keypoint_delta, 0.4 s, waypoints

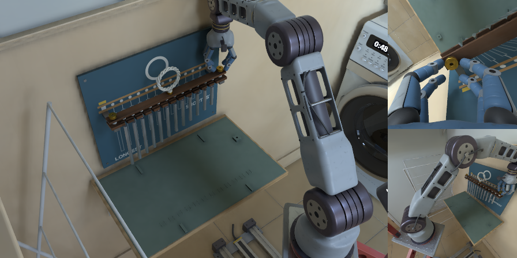R 85 811 1130, 0 100 1, -99 0 -13, 28, tips 18 -22 146, 18 22 146, -18 22 147, -18 -22 147. Base. Camera 1165, -1 71 70, 100 1 0

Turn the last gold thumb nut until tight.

R487499491475501532527501468t500500500i500500500m500500500r500500500 B500500500
